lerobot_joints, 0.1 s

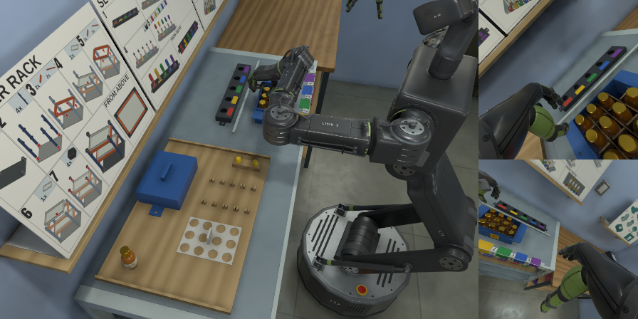R joints 48 100 -1 124 103 -92 34, 314 -373 1167, 0 0 -100, 100 0 0, 96, tips 15 -12 123, 21 106 124, 4 106 125, -13 107 122, -28 104 102. L joints 88 18 -85 101 43 -89 83, 540 3 979, 16 2 -99, -99 -3 -16, 37, tips 15 -20 124, 24 -73 126, 6 -73 125, -10 -41 65, -21 -39 59. Torso joints 389. Base. Camera 112 955 1778, 32 -58 -75, -88 -48 0
{"right_j1.pos": 47.7, "right_j2.pos": 99.5, "right_j3.pos": -1.4, "right_j4.pos": 124.4, "right_j5.pos": 103.1, "right_j6.pos": -92.4, "right_j7.pos": 33.7, "right_grip.pos": 100, "right_thumb_x.pos": 14.9, "right_thumb_y.pos": -12.0, "right_thumb_z.pos": 123.1, "right_index_x.pos": 21.1, "right_index_y.pos": 105.6, "right_index_z.pos": 124.2, "right_middle_x.pos": 4.0, "right_middle_y.pos": 106.3, "right_middle_z.pos": 125.3, "right_ring_x.pos": -12.5, "right_ring_y.pos": 106.7, "right_ring_z.pos": 121.6, "right_little_x.pos": -28.1, "right_little_y.pos": 104.4, "right_little_z.pos": 102.2, "left_j1.pos": 87.6, "left_j2.pos": 18.5, "left_j3.pos": -85.4, "left_j4.pos": 101.2, "left_j5.pos": 42.7, "left_j6.pos": -89.4, "left_j7.pos": 82.9, "left_grip.pos": 39, "left_thumb_x.pos": 15.4, "left_thumb_y.pos": -20.5, "left_thumb_z.pos": 124.3, "left_index_x.pos": 23.9, "left_index_y.pos": -72.8, "left_index_z.pos": 125.5, "left_middle_x.pos": 6.0, "left_middle_y.pos": -72.9, "left_middle_z.pos": 125.2, "left_ring_x.pos": -10.1, "left_ring_y.pos": -41.2, "left_ring_z.pos": 65.0, "left_little_x.pos": -21.1, "left_little_y.pos": -39.3, "left_little_z.pos": 58.9, "t1.pos": 388.9, "forward.pos": 0.0, "left.pos": 0.0, "turn_left.pos": 0.0}

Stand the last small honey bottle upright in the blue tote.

{"right_j1.pos": 47.6, "right_j2.pos": 99.5, "right_j3.pos": -1.3, "right_j4.pos": 124.4, "right_j5.pos": 103.0, "right_j6.pos": -92.4, "right_j7.pos": 33.6, "right_grip.pos": 100, "right_thumb_x.pos": 14.9, "right_thumb_y.pos": -12.0, "right_thumb_z.pos": 123.1, "right_index_x.pos": 21.1, "right_index_y.pos": 105.6, "right_index_z.pos": 124.3, "right_middle_x.pos": 3.9, "right_middle_y.pos": 106.3, "right_middle_z.pos": 125.3, "right_ring_x.pos": -12.6, "right_ring_y.pos": 106.7, "right_ring_z.pos": 121.6, "right_little_x.pos": -28.2, "right_little_y.pos": 104.3, "right_little_z.pos": 102.2, "left_j1.pos": 87.2, "left_j2.pos": 26.8, "left_j3.pos": -84.9, "left_j4.pos": 105.6, "left_j5.pos": 42.9, "left_j6.pos": -88.9, "left_j7.pos": 82.1, "left_grip.pos": 39, "left_thumb_x.pos": 15.8, "left_thumb_y.pos": -21.0, "left_thumb_z.pos": 124.1, "left_index_x.pos": 24.0, "left_index_y.pos": -73.5, "left_index_z.pos": 124.8, "left_middle_x.pos": 6.0, "left_middle_y.pos": -73.0, "left_middle_z.pos": 125.2, "left_ring_x.pos": -10.1, "left_ring_y.pos": -40.2, "left_ring_z.pos": 65.8, "left_little_x.pos": -21.1, "left_little_y.pos": -39.4, "left_little_z.pos": 59.8, "t1.pos": 389.0, "forward.pos": -0.2, "left.pos": -0.1, "turn_left.pos": 0.0}
